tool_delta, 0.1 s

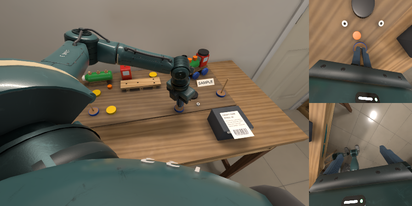R 461 316 22, 1 100 0, 77 -1 -64, 110. L 116 479 418, 15 98 12, 65 -1 -76, 5. Base. Head 40 49. Camera 527, 0 75 66, 100 0 0

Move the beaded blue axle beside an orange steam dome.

R500500500 L499499500500500500521 B500500500 E499500
